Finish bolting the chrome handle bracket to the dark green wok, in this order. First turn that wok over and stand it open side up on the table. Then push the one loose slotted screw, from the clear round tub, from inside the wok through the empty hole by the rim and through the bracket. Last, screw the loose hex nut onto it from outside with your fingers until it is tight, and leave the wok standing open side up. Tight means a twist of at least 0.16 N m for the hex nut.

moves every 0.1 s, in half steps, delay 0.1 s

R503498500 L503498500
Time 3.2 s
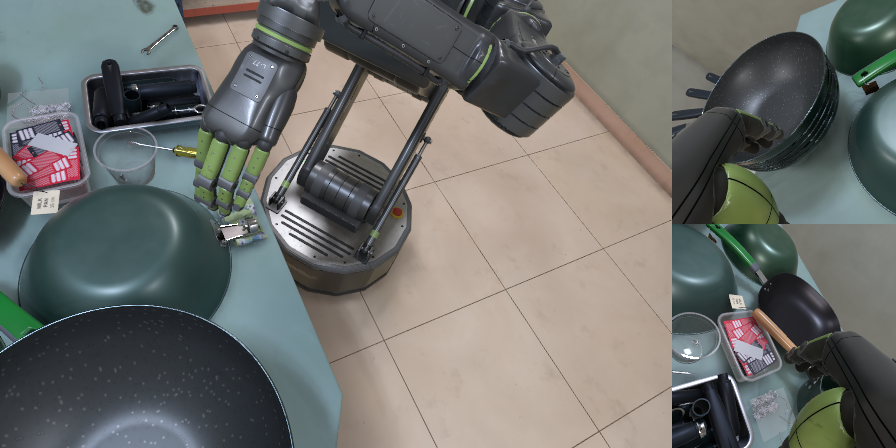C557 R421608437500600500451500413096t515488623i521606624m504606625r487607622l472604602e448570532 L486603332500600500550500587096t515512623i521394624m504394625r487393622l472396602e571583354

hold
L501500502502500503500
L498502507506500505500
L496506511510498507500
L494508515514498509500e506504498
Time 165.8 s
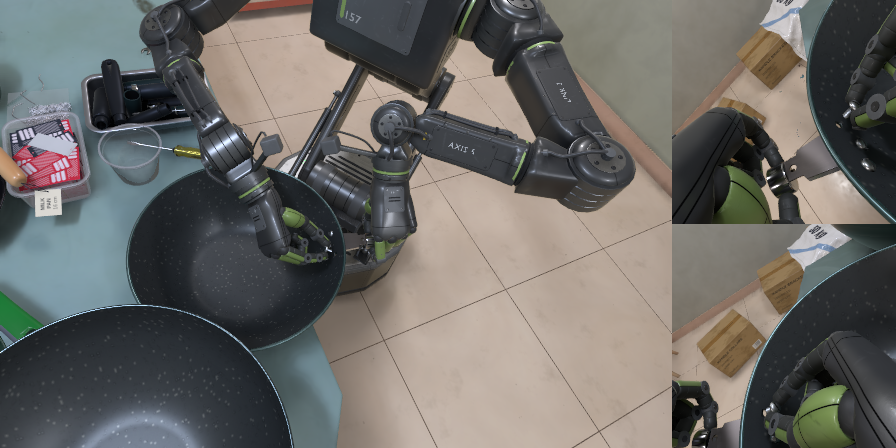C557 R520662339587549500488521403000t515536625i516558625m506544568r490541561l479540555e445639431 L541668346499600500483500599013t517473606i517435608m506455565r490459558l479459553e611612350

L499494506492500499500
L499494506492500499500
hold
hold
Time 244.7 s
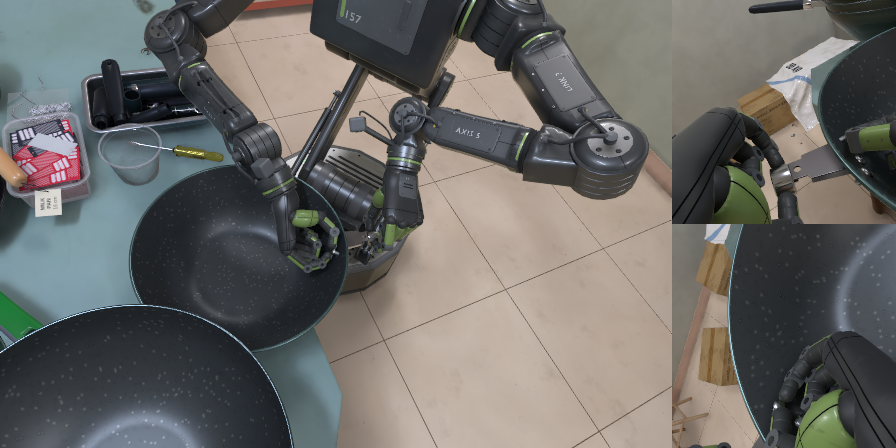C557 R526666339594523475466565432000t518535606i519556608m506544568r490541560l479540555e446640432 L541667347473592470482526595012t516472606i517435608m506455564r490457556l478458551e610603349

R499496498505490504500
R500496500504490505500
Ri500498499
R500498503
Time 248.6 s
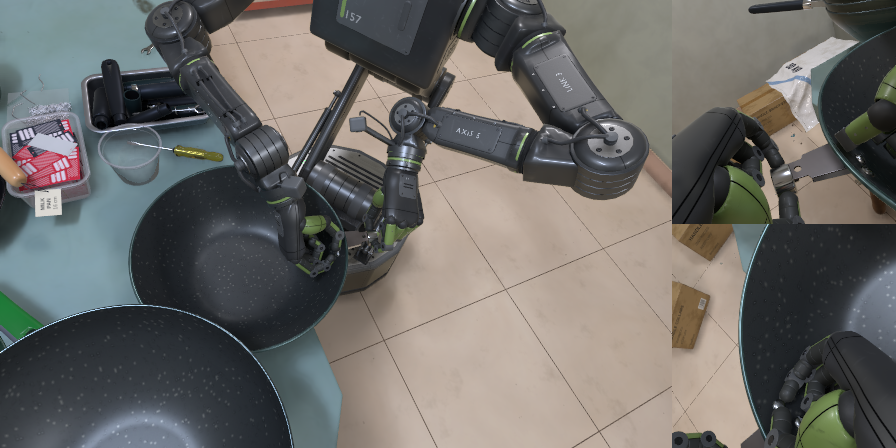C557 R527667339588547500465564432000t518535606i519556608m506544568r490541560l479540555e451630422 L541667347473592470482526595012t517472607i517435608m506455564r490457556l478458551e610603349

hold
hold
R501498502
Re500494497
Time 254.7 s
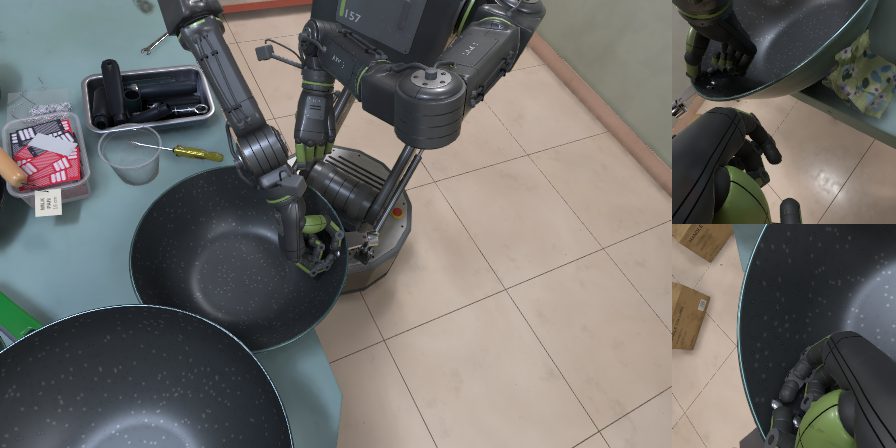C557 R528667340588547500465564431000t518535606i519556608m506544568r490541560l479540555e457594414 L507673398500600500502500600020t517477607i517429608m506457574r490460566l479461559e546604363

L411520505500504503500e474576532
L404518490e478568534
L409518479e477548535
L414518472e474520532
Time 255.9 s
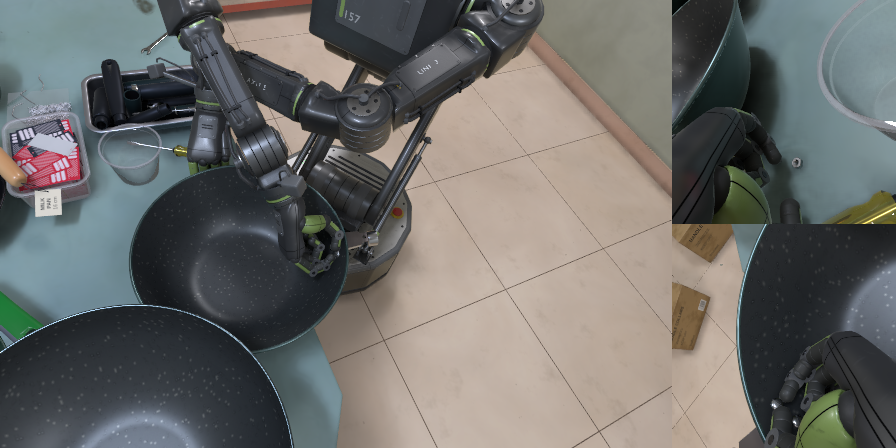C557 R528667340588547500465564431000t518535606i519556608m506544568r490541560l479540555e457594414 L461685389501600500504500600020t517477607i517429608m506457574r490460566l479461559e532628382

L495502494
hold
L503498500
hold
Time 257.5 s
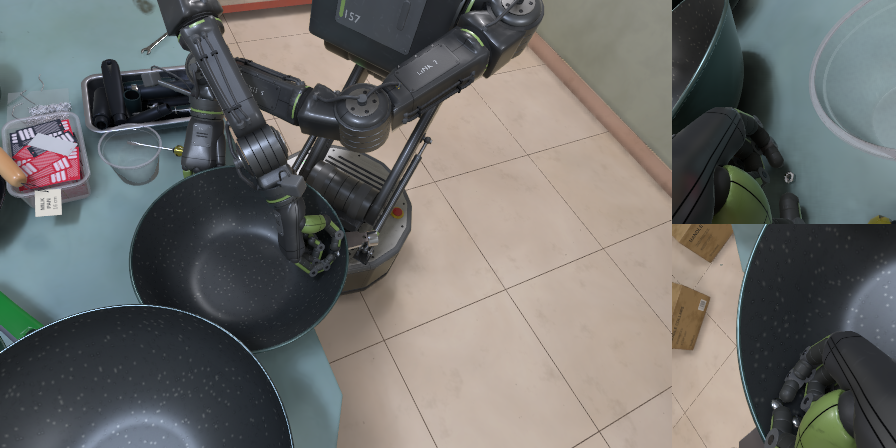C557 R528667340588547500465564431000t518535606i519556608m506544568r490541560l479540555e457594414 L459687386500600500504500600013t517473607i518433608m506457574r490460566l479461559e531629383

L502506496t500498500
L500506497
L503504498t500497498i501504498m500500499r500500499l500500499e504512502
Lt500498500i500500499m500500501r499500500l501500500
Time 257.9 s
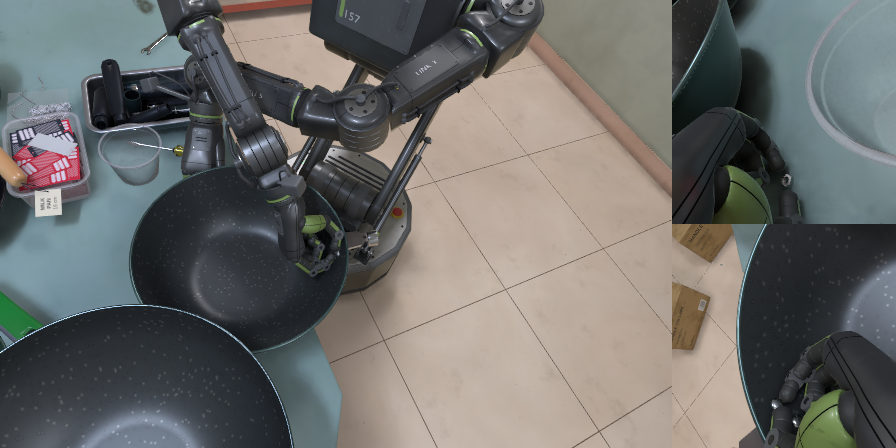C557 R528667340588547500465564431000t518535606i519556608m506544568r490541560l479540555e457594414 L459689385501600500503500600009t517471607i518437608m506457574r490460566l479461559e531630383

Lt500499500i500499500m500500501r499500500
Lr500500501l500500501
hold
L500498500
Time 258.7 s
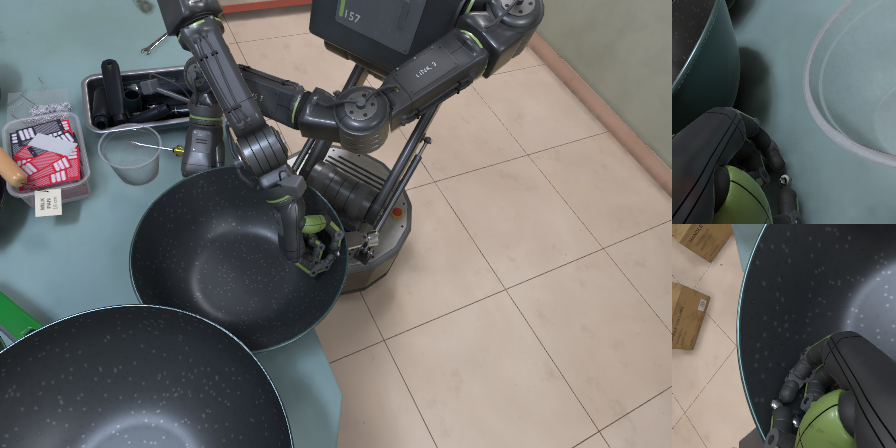C557 R528667340588547500465564431000t518535606i519556608m506544568r490541560l479540555e457594414 L459689385501600500503500600007t517469606i518437608m506457575r490460567l478461560e532631384

hold
hold
Lt500495500i500505500
hold
Li500505500
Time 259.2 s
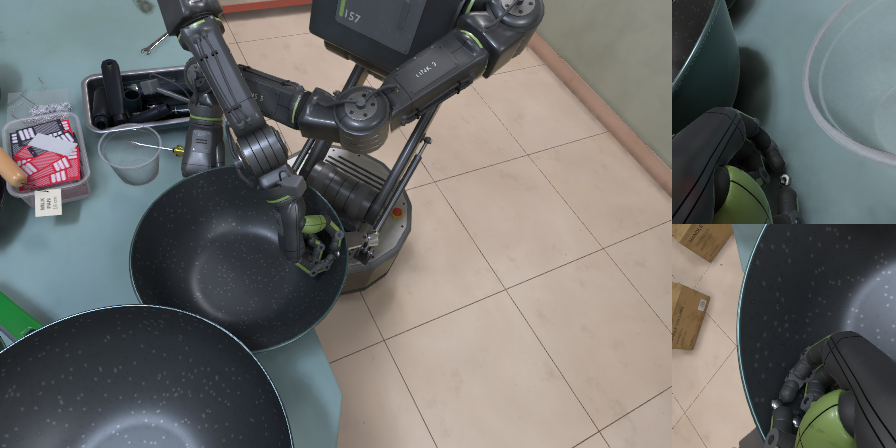C557 R528667340588547500465564431000t518535606i519556608m506544568r490541560l479540555e457594414 L459689385501600500503500600006t517468606i518438608m506457575r490460567l478461560e532631384

Li501505500
Li501505500
Lt500503500i500501500
Lt500500499i500501499m500500499r500500498l501500499
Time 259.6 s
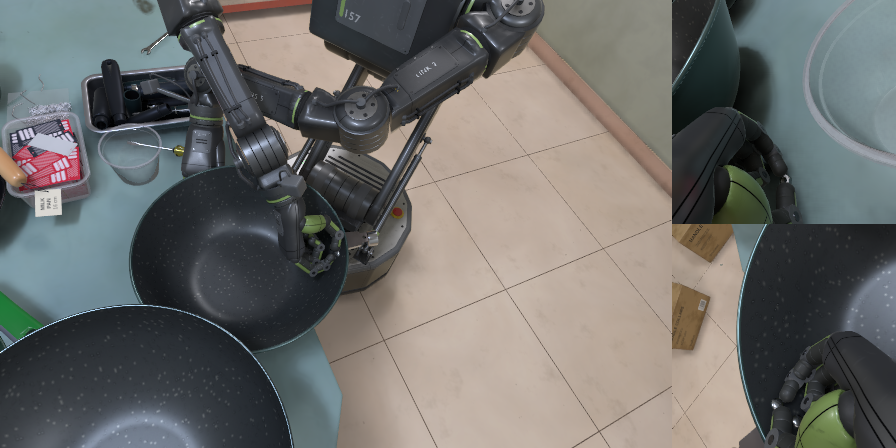C557 R528667340588547500465564431000t518535606i519556608m506544568r490541560l479540555e457594414 L459689385501600500503500600000t517464607i519443608m506457575r490460567l478461560e532631384

Lt501498498i500502498m500500497r500500497l501500497
Lr500500497
Lt500497499i500504499m500500497r500500497l501500497
L503500500m500500497r500500497
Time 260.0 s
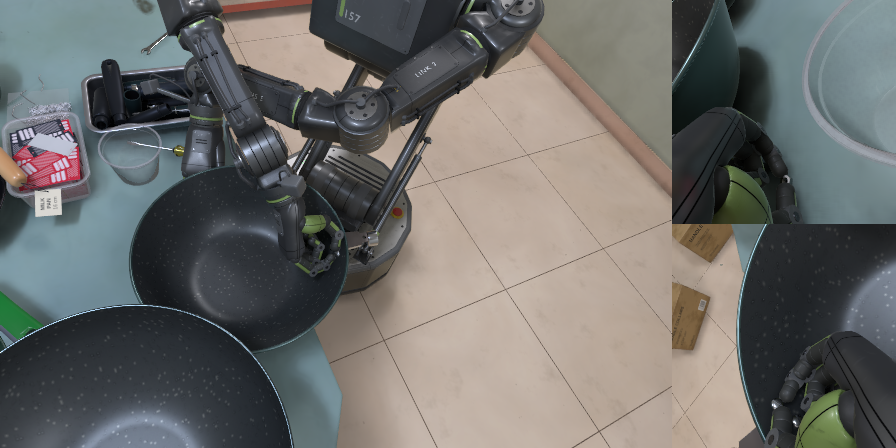C557 R528667340588547500465564431000t518535606i519556608m506544568r490541560l479540555e457594414 L459689385501600500503500600000t518465605i519444607m506457572r490460564l479461557e532631384

Lm500500497r500500497l500500498
Lm500500497r500500497l500500498
Lm500500497l500500498
hold
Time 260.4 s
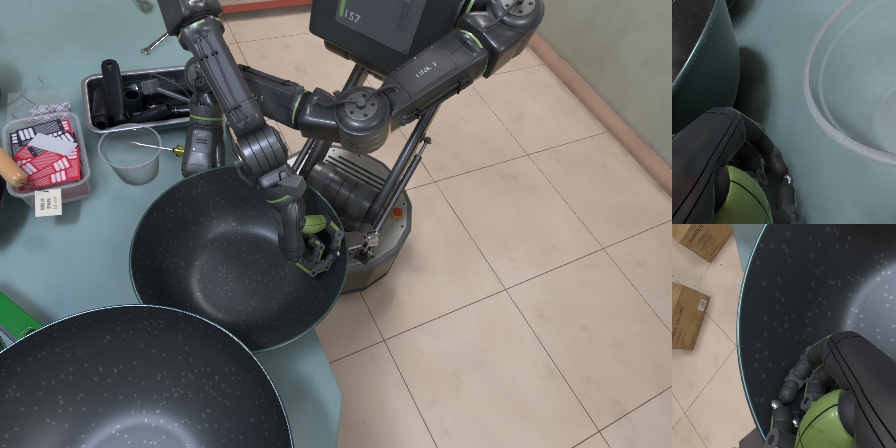C557 R528667340588547500465564431000t518535606i519556608m506544568r490541560l479540555e457594414 L459689385501600500503500600000t518465606i519444607m506457569r490460561l479460555e532631384

Li501503498m500500497r500499498l500499499
L501500502
hold
Lm500499499r500499499l500499499
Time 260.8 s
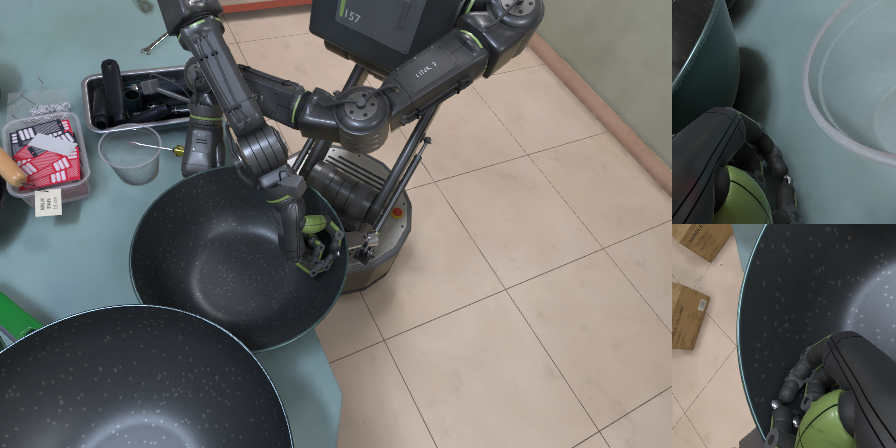C557 R528667340588547500465564431000t518535606i519556608m506544568r490541560l479540555e457594414 L459689385501600500503500600000t518465606i519444607m506457565r490459558l479460553e532631384

hold
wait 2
L503498500
L503496500
L501492502
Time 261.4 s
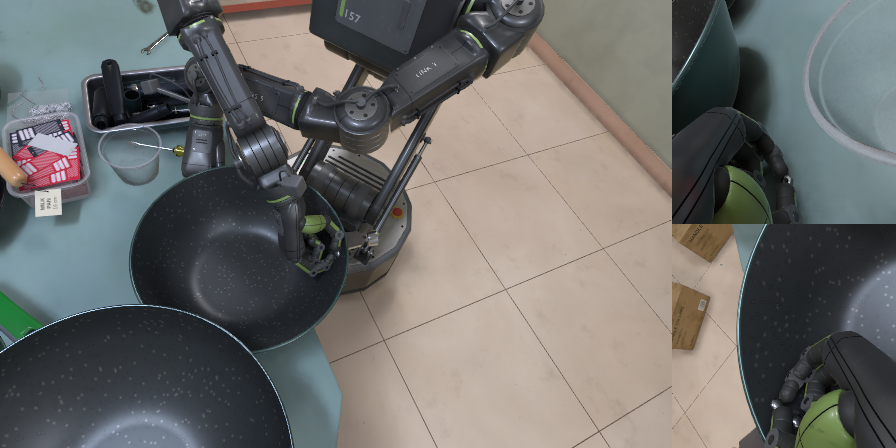C557 R528667340588547500465564431000t518535606i519556608m506544568r490541560l479540555e457594414 L460689385501600500503500600000t517465606i519444607m506456564r490459557l478459552e532631384

L501490502
L501488504
L500488507
L500486510
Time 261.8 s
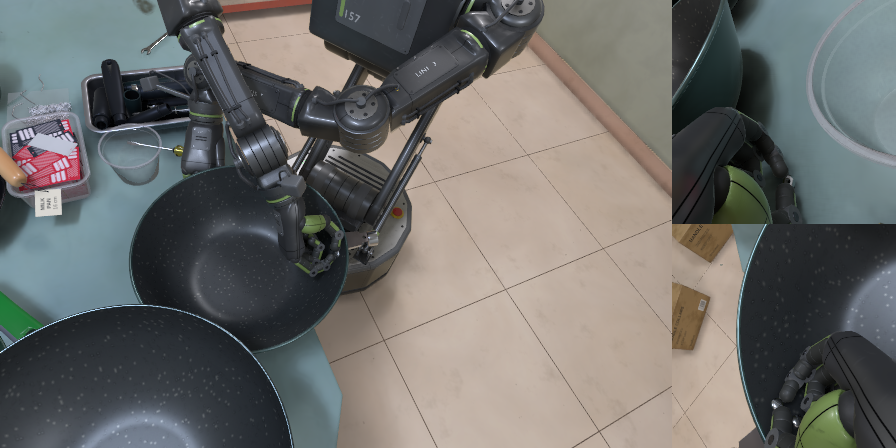C557 R528667340588547500465564431000t518535606i519556608m506544568r490541560l479540555e457594414 L459688386501600500503500600000t517465606i519444607m506456564r490459557l478459552e532631384

L500486510
L500492507
hold
hold
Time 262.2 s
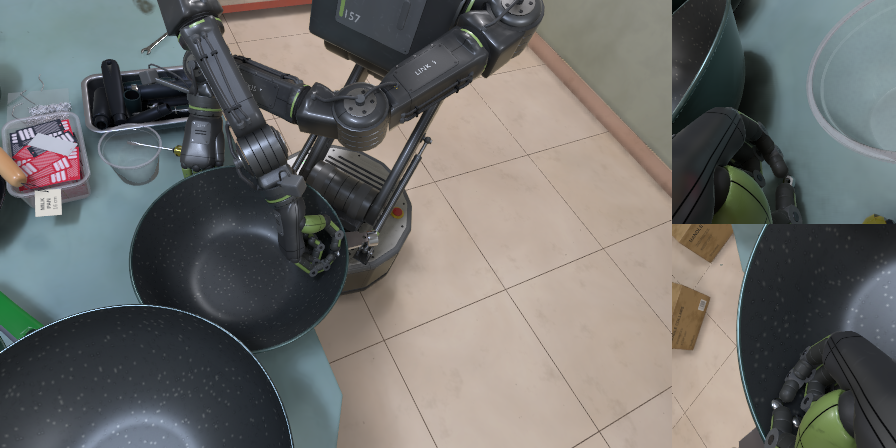C557 R528667340588547500465564431000t518535606i519556608m506544568r490541560l479540555e457594414 L459686387501600500503500600000t517465606i519444607m506456564r490459557l478459552e531630384

L506494505t501496498i500504498r499499500
L512492509t501494498i500505498r499499499
L517490512501500502500m500499499l500500499
L520490513t501494497r500499499
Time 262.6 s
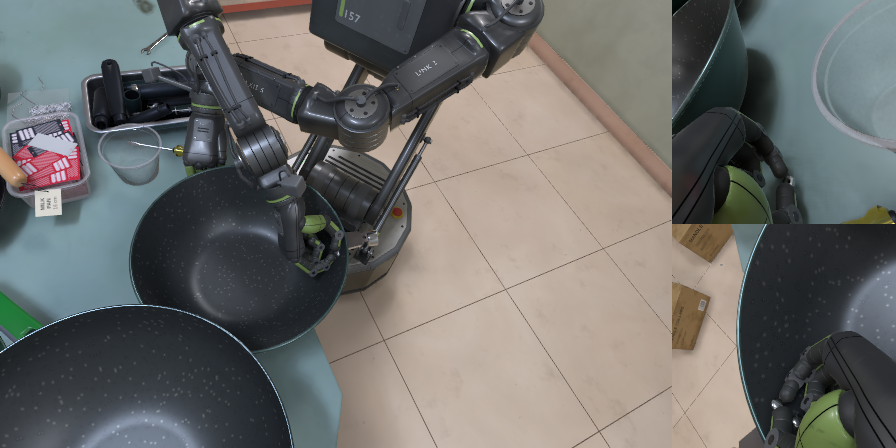C557 R528667340588547500466564431000t518535606i519556608m506544568r490541560l479540555e457594414 L460685389501600500503500600000t517465606i519444607m506456564r490458557l478459552e531630384

L520488513t501494497i501506497r500499499
L518488514
L517490512
L513492510
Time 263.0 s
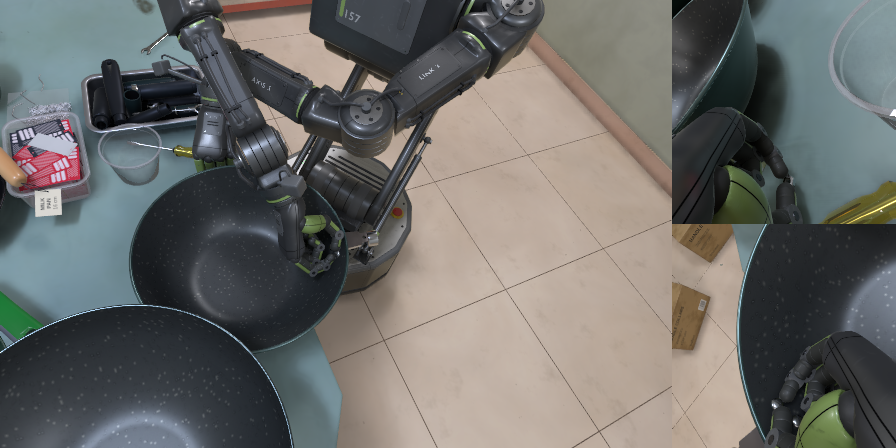C557 R528667340588547500466564431000t518535606i519556608m506544568r490541560l479540555e457594414 L464683391500600500503500600000t518465606i519444608m506455563r490457556l478459551e533631381

hold
hold
hold
L506496505
L514494509
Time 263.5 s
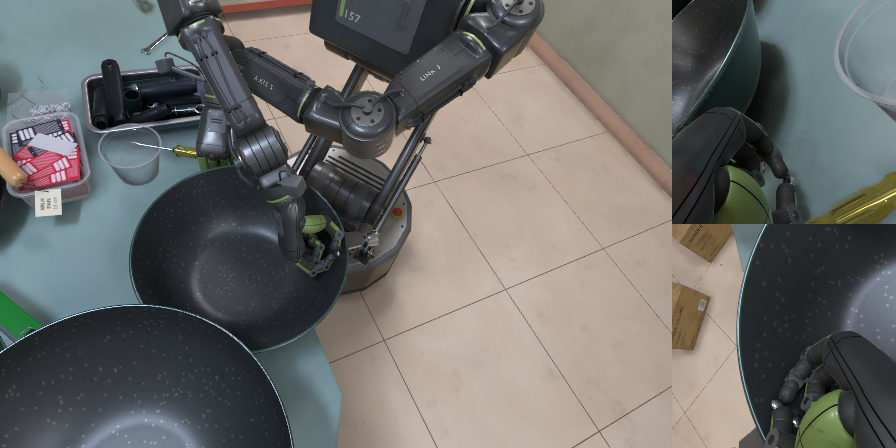C557 R528667340588547500465564431000t518535606i519556608m506544568r490541560l479540555e457594414 L465682392500600500503500600000t518465606i519445608m506455563r490457556l478459551e534631381

L518492511
L521490512500498500500
L522492513
L522492513
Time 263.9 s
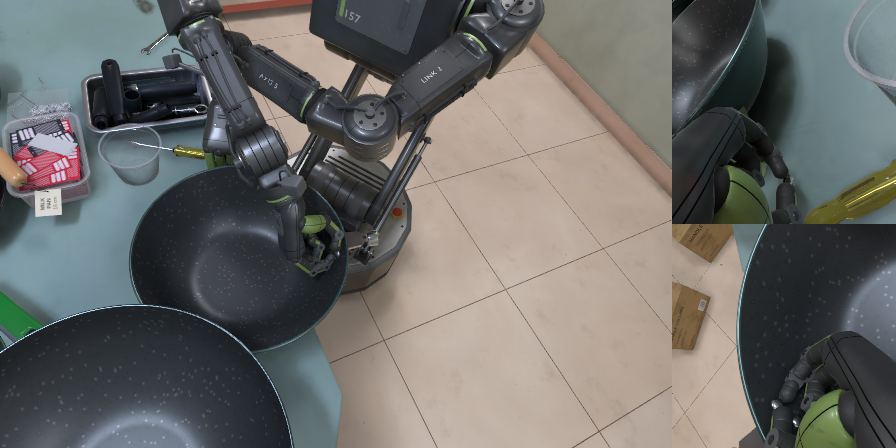C557 R528667340588547500465564431000t518535606i519556608m506544568r490541560l479540555e457594414 L469681394500600500503500600000t518465606i519445608m506455563r490457556l478459551e535631380

L518492511e504496492
L514494509
L509496506
hold
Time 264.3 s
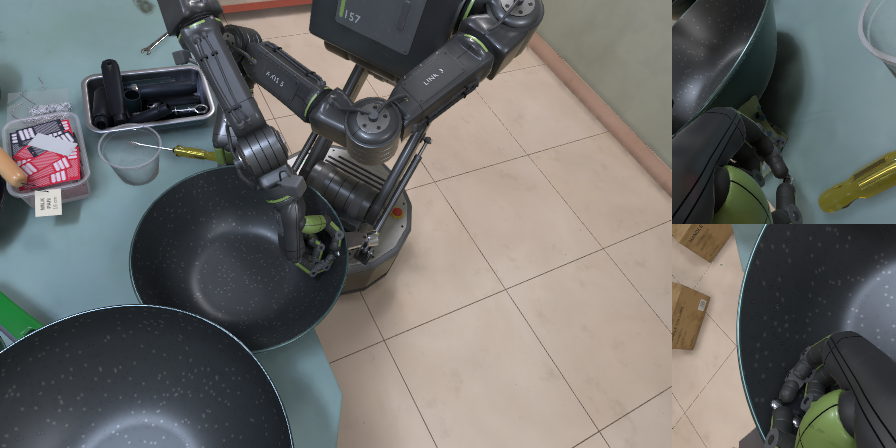C557 R528667340588547500465564431000t518535606i519556608m506544568r490541560l479540555e457594414 L473680397500600500503500600000t518465606i519445608m506455563r490457556l478459551e536631378

hold
hold
L526494508e510496487
L555492516e518478471
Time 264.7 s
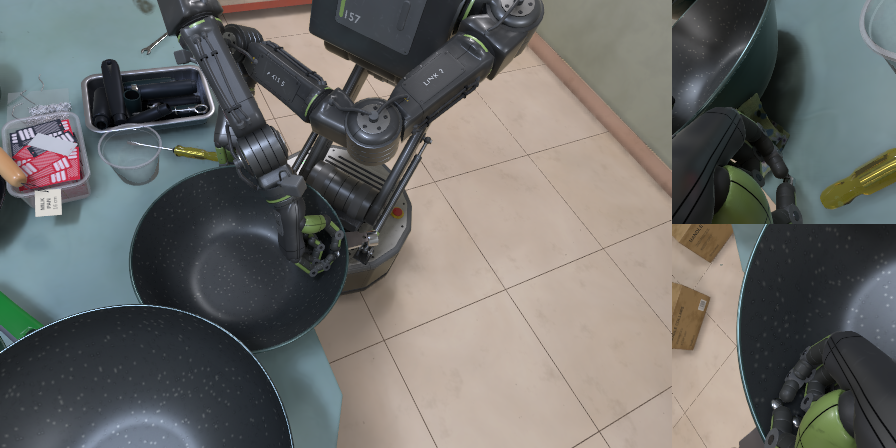C557 R528667340588547500465564431000t518535606i519556608m506544568r490541560l479540555e457594414 L474680397500600500502500600000t518465606i519445608m506455563r490457556l478459551e536632378

L577490522e519460463
L591492524498500501500e521454462
L598494516500500503500e531462459
L598498504500502507500e543474457
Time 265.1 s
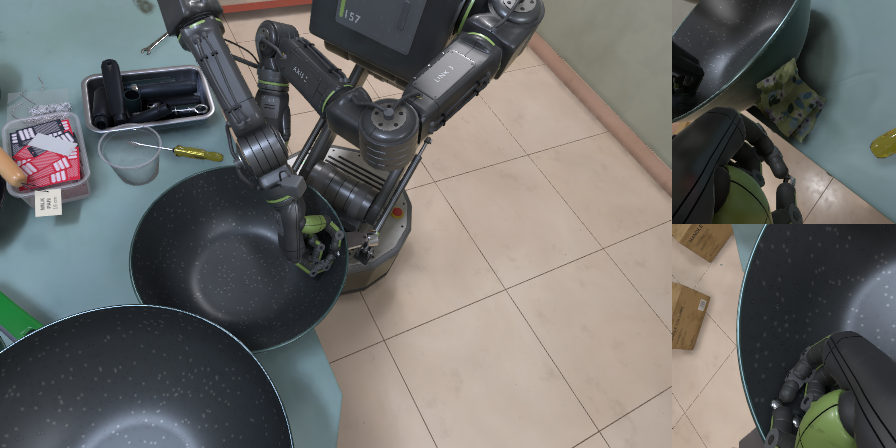C557 R528667340588547500465564431000t518535606i519556608m506544568r490541560l479540555e457594414 L491678401499600499503501600000t518465606i519445608m506455563r490457556l478459551e540625371

L594508482498502514500e565496451
L587516462497500522500e584510449
L580522450496500525500e599504445
L578522444496502528500e609498452
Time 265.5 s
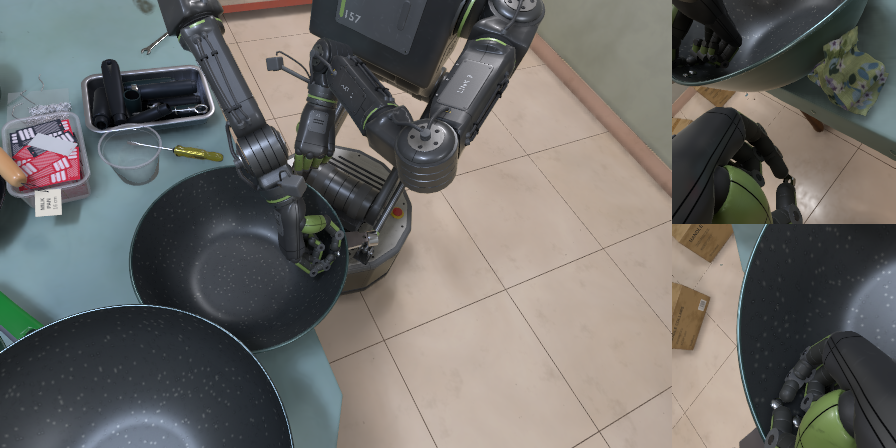C557 R528667340588547500465564431000t518535606i519556608m506544568r490541560l479540555e457594414 L510681395485599498504503600000t518465606i519445608m506455563r490457556l478459551e554623360

L566518448494502529500e605496463
L552516453496500531500e608506474
L537512459496502531500e609518485
L526508465494502529500e604524494
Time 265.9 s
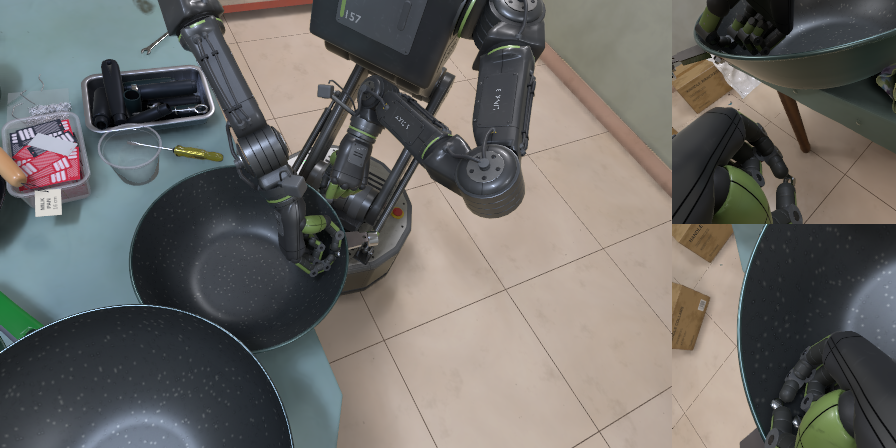C557 R528667340588548500465564431000t518535606i519556608m506544568r490541560l479540555e457594414 L522685383462593495503507600000t518465606i519445608m506455563r490457556l478459551e578623351

L520506467494502529500e601524504
L517506467496500531500e601522511
L518506464494500532500e602520518
L518506464494502532500e596516525
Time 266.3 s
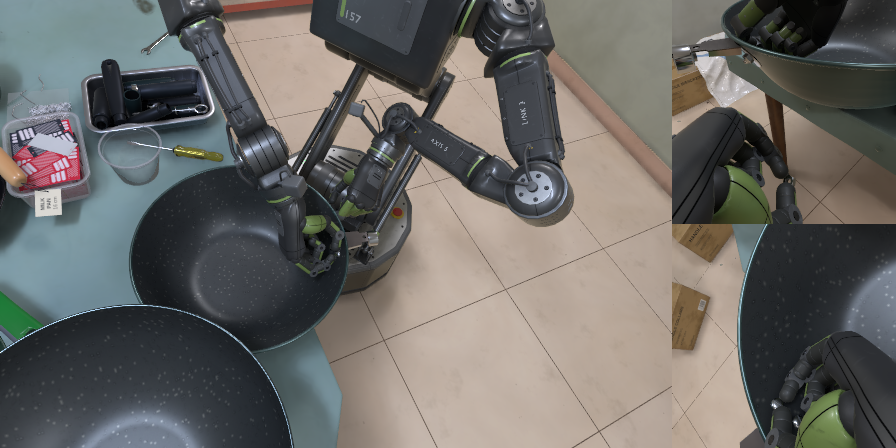C557 R528667340588548500465564432000t518535606i519556608m506544568r490541560l479540555e457594414 L526687375442581493502510599000t518465606i519445608m506455563r490457556l478459551e601628351

L517506467494502532500e592514528
L517506467494502532500e583514533
L516506465494502529500e572512536
L516506468494502529500e562514536
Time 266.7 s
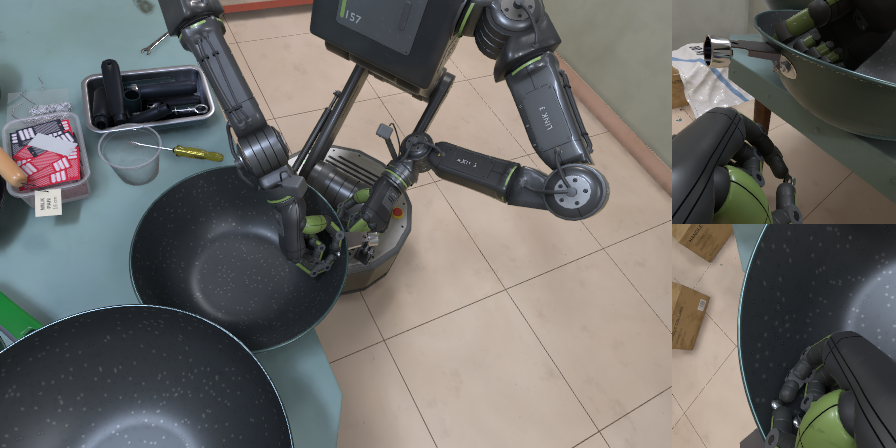C557 R528667340588548500465564432000t518535606i519556608m506544568r490541560l479540555e457594414 L529688366423563491501515599000t518465606i519445608m506455563r490457556l478459551e625632359

L512502476496502525500e553518537
L507500482497502520500e548528544
L504498485497500520500e552542559
L503498488498500517500e553548570
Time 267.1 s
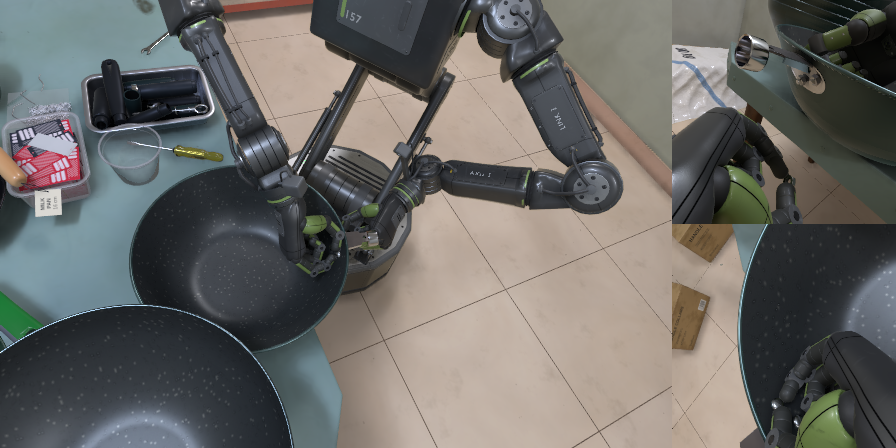C557 R528667340588548500465564432000t518535606i519556608m506544568r490541560l479540555e457594414 L531688361414550491500517599000t518465606i519445608m506455563r490457556l478459551e633636365

L504496489496500515500e548548574
L503494488496502515500e539550578
L497492490496502515500e529556586
L502492489496500515500e521560597
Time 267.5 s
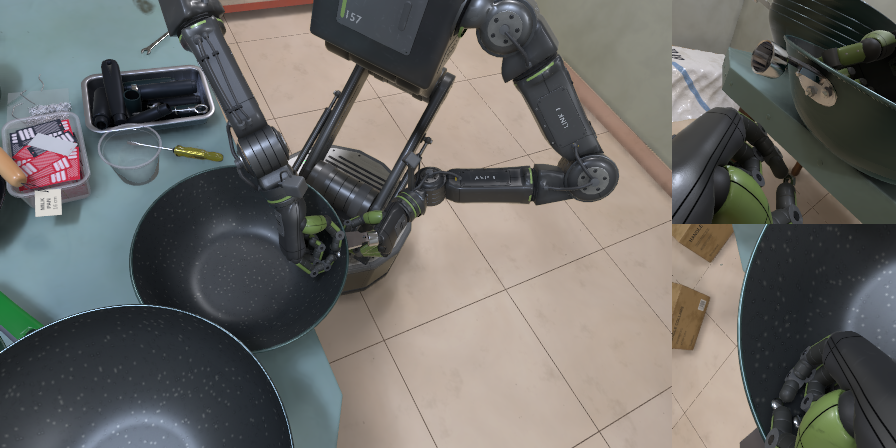C557 R528667340588548500465564431000t518535606i519556608m506544568r490541560l479540555e457594414 L531688358409540492499518598000t518465606i519445608m506455563r490457556l478459551e644646381

L499490488498500517500e507568615
L500490487496500518500e488578637
L500488483496500518500e455590662
L508494481497498512500e417590673
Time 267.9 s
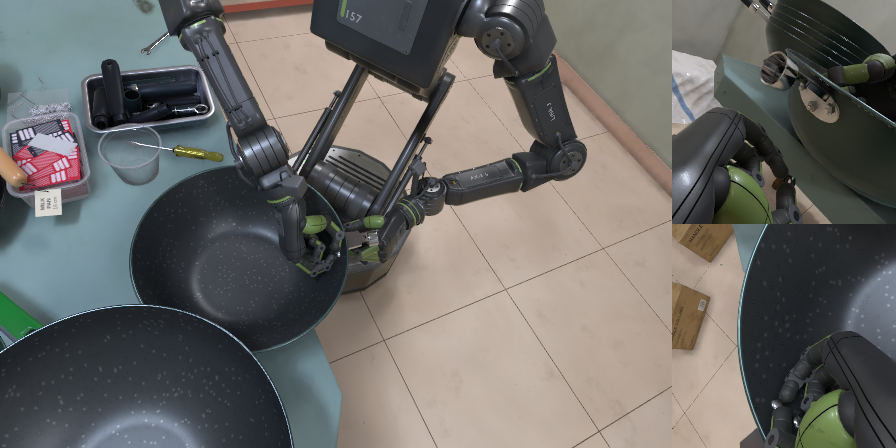C557 R528667340588548500465564432000t518535606i519556608m506544568r490541560l479540555e457594414 L531686355404528492498520598000t518465606i519445608m506455563r490457556l478459551e645661406

L510492480496498511500e381578660
L509494486497500512500e351560638
L510506493501498512500t499494497e376534591
L505500496500498513500t500496498i501504498e432514536
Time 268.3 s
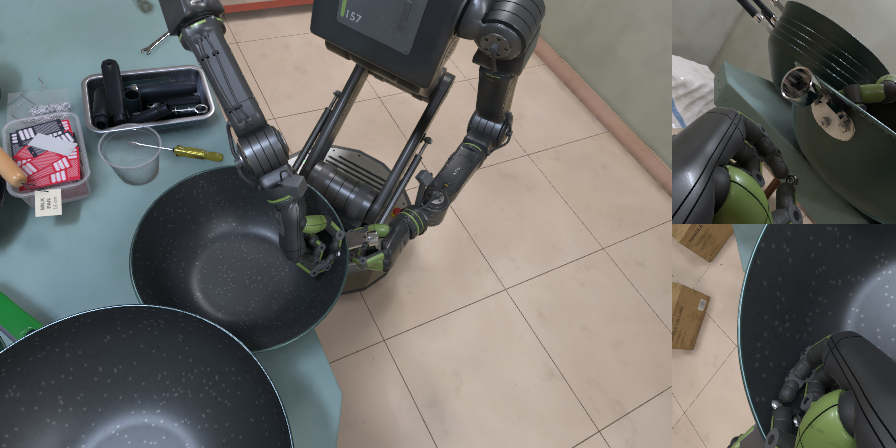C557 R528667340588548500465564431000t518535606i519556608m506544568r490541560l479540555e457594414 L533685351402519491495521598000t518464606i519445608m506455563r490457556l478459551e622678441

L503494490498500514500t500497499i501503499m500501501r500500501l501500501
L503490480496502521500m500501502r500501502e461512492
L502490476493502528500m500501503l501501502e460512483
L504488475496502531500r500501502e460512477
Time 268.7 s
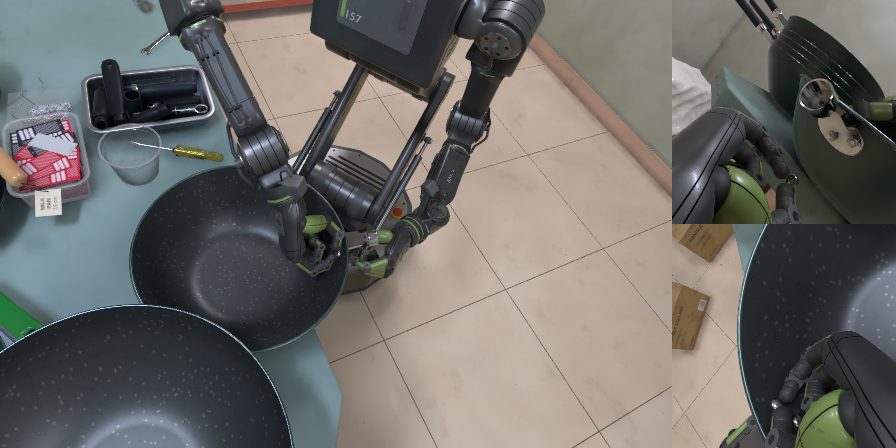C557 R528667340588548500465564431000t518535606i519556608m506544568r490541560l479540555e457594414 L534684348400503491492522597000t517464607i519445608m506456565r490458558l479459552e607682444

L505486476496502531500e465510477
L500482480496502531500e469510476
L497480482496500531500e474508475
L496480485496500531500e475506474
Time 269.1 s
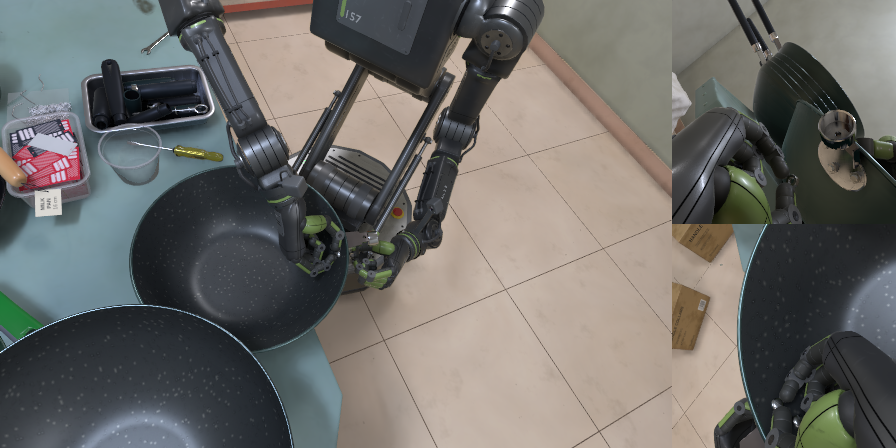C557 R528667340588548500465564431000t518535606i519556608m506544568r490541560l479540555e457594414 L534681343402482493489522597000t517464607i519445608m506456566r490459559l479460553e602683440

L495478486494502529500e477504472
L493478488494502529500e478504471
L493480490496502528500e481504472
L494482492495502524500e485502476
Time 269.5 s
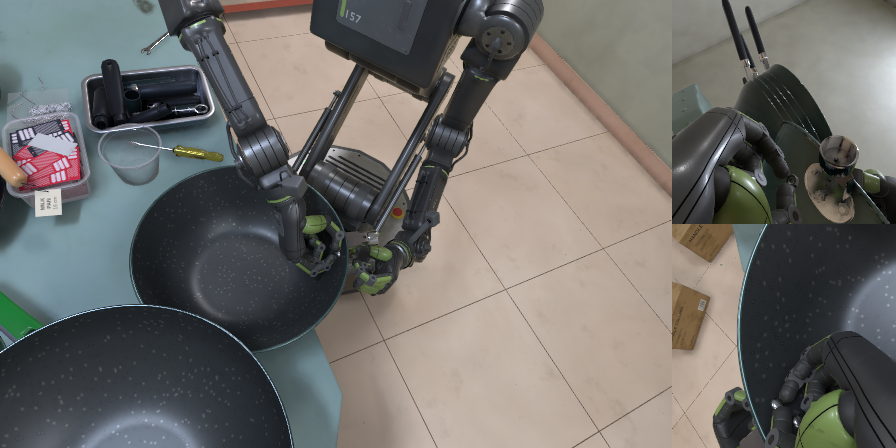C557 R528667340588548500465564432000t518535606i519556608m506544568r490541560l479540555e457594414 L533676340409459495484523596000t517464607i519445608m506456566r490459559l479460553e596684434

L497484492496500518500e486502481
hold
hold
hold
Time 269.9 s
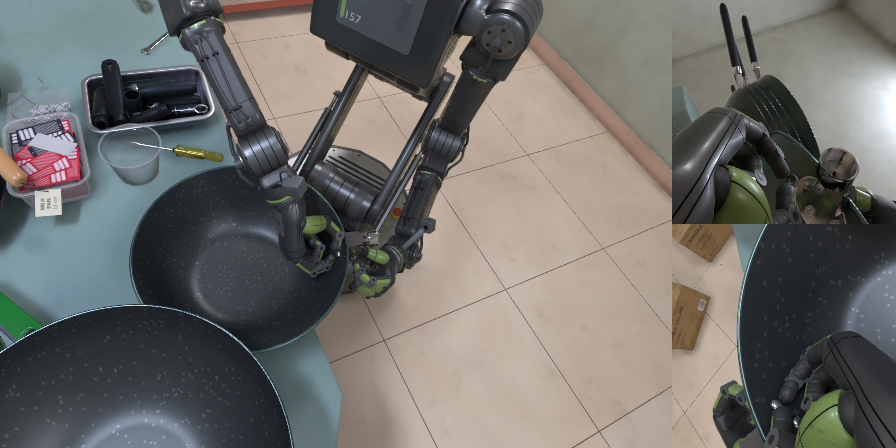C557 R528667340588548500465564432000t518535606i519556608m506544568r490541560l479540555e457594414 L533673339414450496482522596000t517464607i519445608m506456566r490459559l479460553e594685430

hold
hold
L497498502
hold
hold
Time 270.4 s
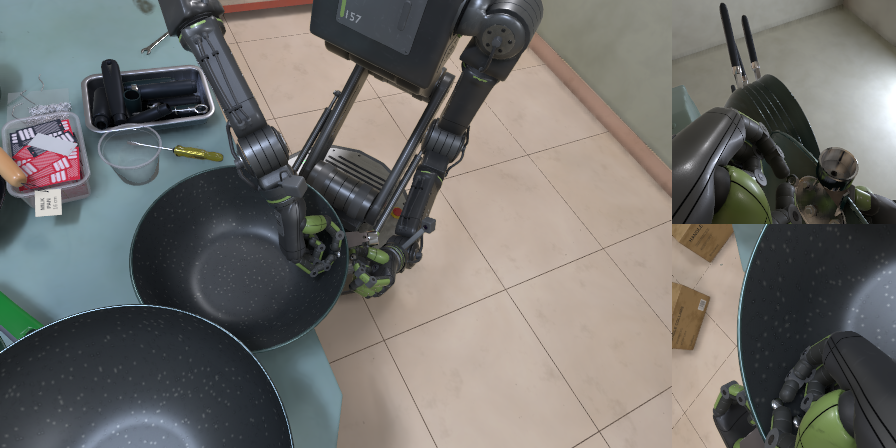C557 R528667340588548500465564431000t518535606i519556608m506544568r490541560l479540555e457594414 L532673339414450496482522596000t517464607i519445608m506456566r490459559l479460553e593685431

L499496498
L495496476501502492500m500500501l500500501e521500472
L493496450501502482500t501498499i500502499r500500501e544498442
L489494426501500474500m500500501e547492419
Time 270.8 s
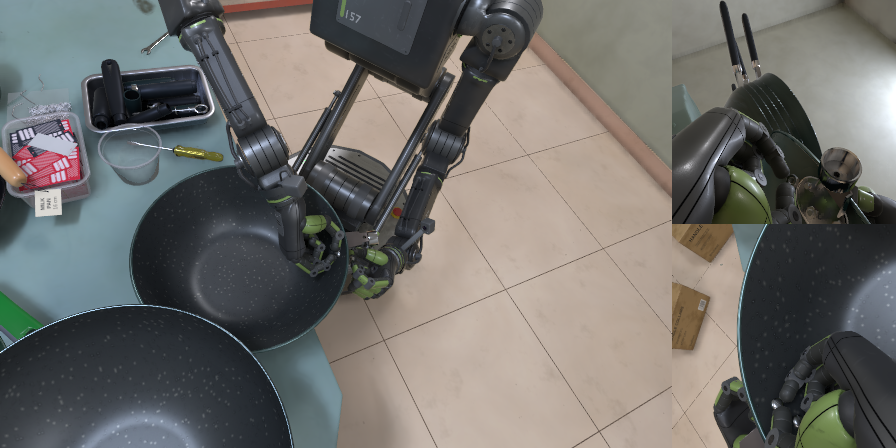C557 R528667340588547500465564431000t518535606i519556608m506544568r490541560l479540555e457594414 L531673335411454496484523596000t517464607i519445608m506456567r490459559l478460554e598685424

L484494409500500467500m500500501e537486409
L478492404502500463500
L472490406502500463500
L467488407502500463500
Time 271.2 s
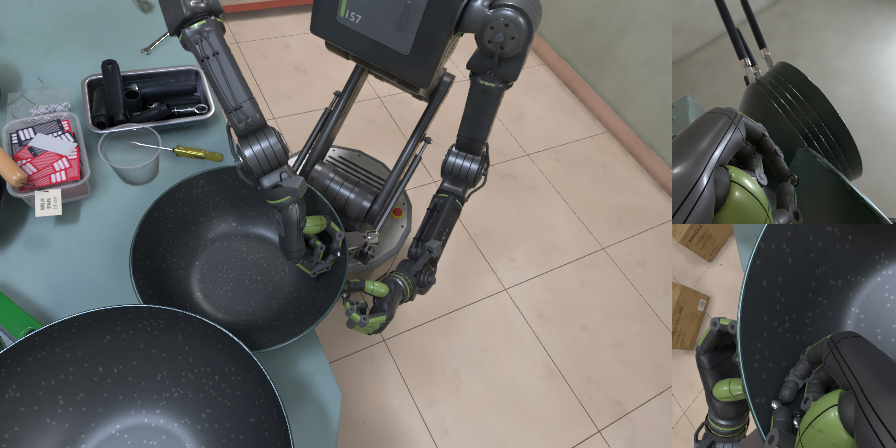C557 R528668340588548500465564432000t518535606i519556608m506544568r490541560l479540555e457594414 L527673317404473497490525596000t518465607i519445608m506456568r490459560l478460554e603682408

L463490408502500463500t500497498i500503498
L464492419501498462500t500496498
L469494433501498462500m500500499r500500499
L478498451501500462500
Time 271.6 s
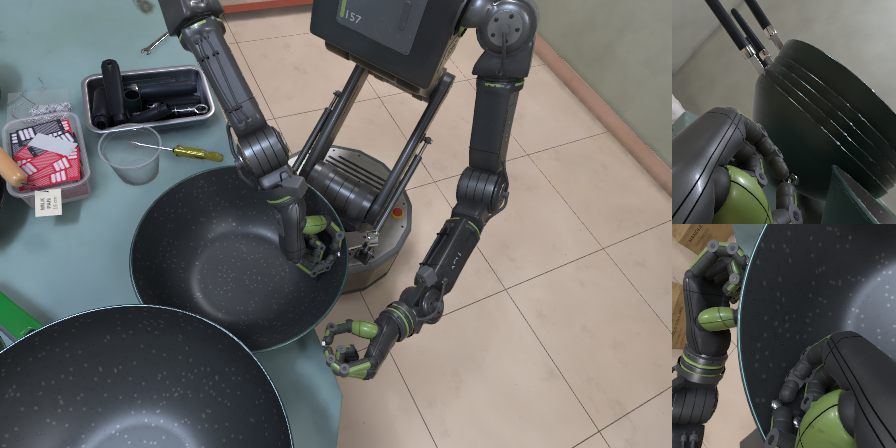C557 R528668340588548500465564432000t518535606i519556608m506544568r490541560l479540555e457594414 L519672297400500497497527596000t518464606i519445608m506456568r490459560l478460554e605672386

L486502465502500463500l501500499
L492506476502500463500
L493506480502500463500
L492504483501500464500
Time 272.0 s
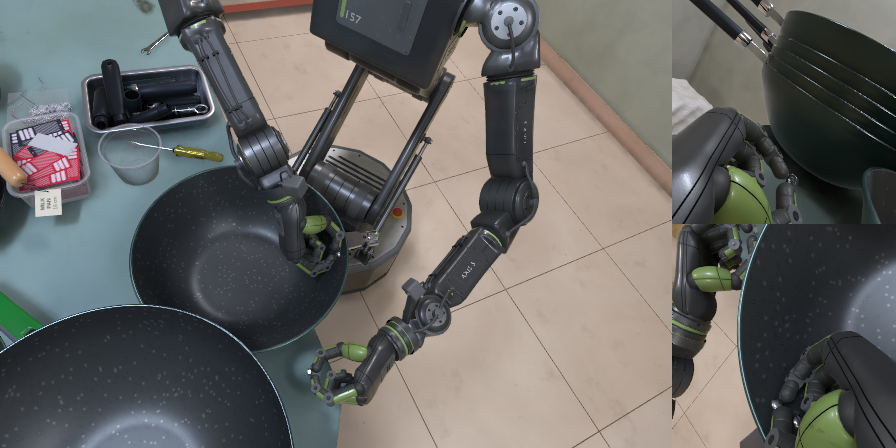C557 R528667340588548500465564432000t518535606i519556608m506544568r490541560l479540555e457594414 L516674288404528497505525597000t517464606i519445608m506456567r490459559l479460554e611659371

L494506485502500466500
L496508491503502468500
L499508496501502469500
L499506498500500467500
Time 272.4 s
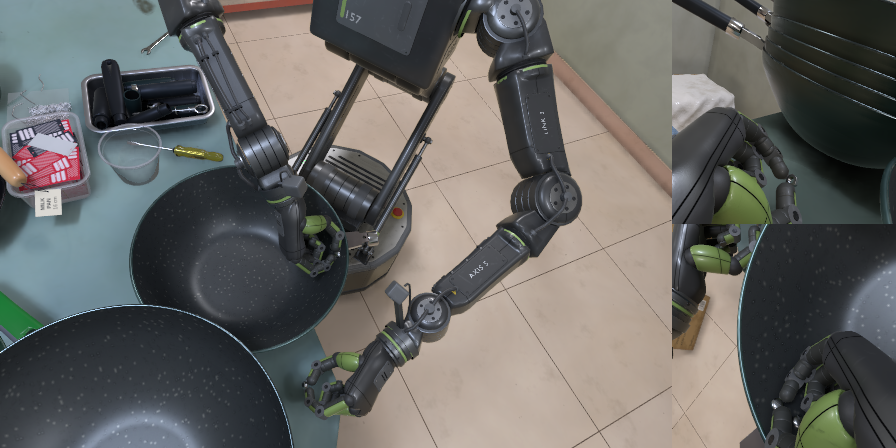C557 R528667340588548500465564432000t518535606i519556608m506544568r490541560l479540555e457594414 L514676285414551498511523597000t517464606i519445608m506456567r490459559l479460553e613639358

L499506498502500466500e469400463
L500508500502502466500
L498510501502502463500
L500506500501500462500
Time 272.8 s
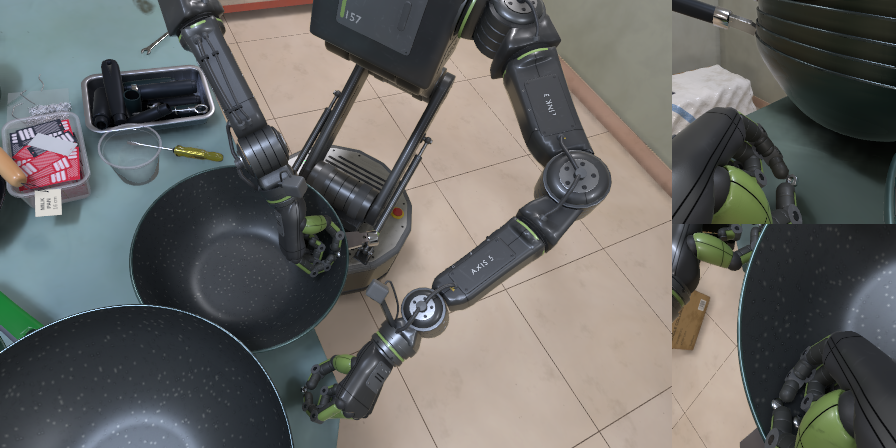C557 R528667340588548500465564432000t518535606i519556608m506544568r490541560l479540555e457594414 L515679284428570499516519597000t517464606i519445608m506456567r490459559l479460553e608618350

L502504499501500462500
L502504496501500464500e416430498
L502500493498500471500e442460503
L502502499500500480500e468488501
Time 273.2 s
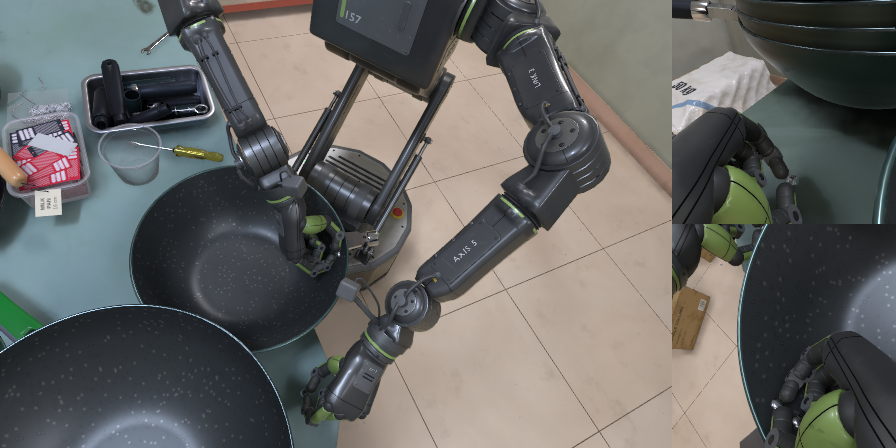C557 R528667340588547500465564431000t518535606i519556608m506544568r490541560l479540555e457594414 L515681283450586499521514597000t517464606i519445608m506456567r490459559l479460553e592599348

L500502503502500483500e478496501
L497502502502500483500e478500501
L497502502500500480500
L497506502501500472500
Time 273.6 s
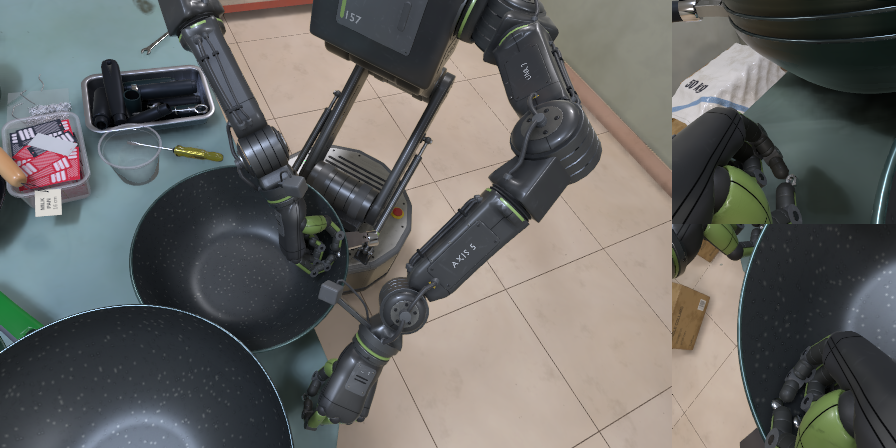C557 R528667340588548500465564432000t518535606i519556608m506544568r490541560l479540555e457594414 L516682282462593499522510597000t517464606i519445608m506456567r490459559l479460553e587597348

L497504500501500464500e462508503
L497508502501502464500
L497508502501502469500e471528502
L497506502502500473500e475528504
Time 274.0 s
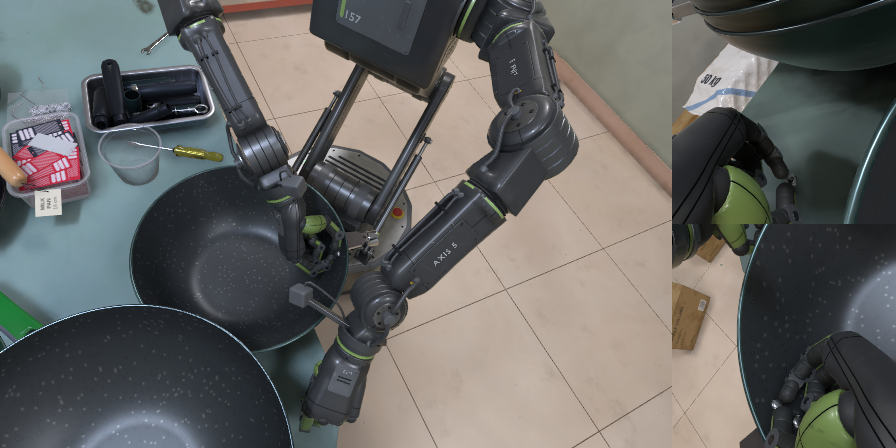C557 R528667340588548500465564432000t518535606i519556608m506544568r490541560l479540555e457594414 L516684281485599500525504597000t517464606i519445608m506456567r490459559l479460553e579597349

L498502501501500482500t500497499l500500501
L498498501498500491500m500500501r500500501
hold
L501498504500500500500
